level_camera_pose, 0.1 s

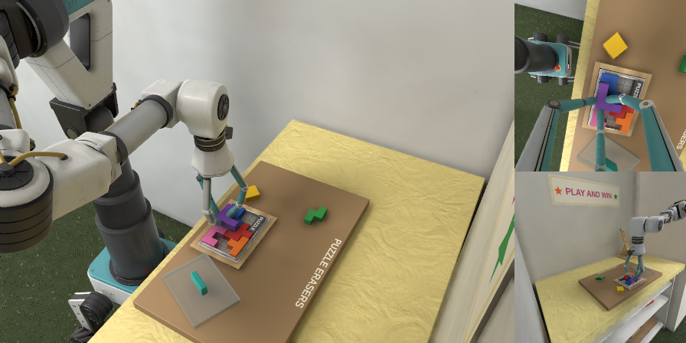R -112 737 694, 0 100 0, 66 0 -75, 19, tips 0 -14 199, 16 9 200, -13 8 199. Camera 800, -3 66 75, 100 4 0
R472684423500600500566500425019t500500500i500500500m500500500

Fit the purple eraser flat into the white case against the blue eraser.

R472685423500600500566500425004t500503499i495497499m505497498
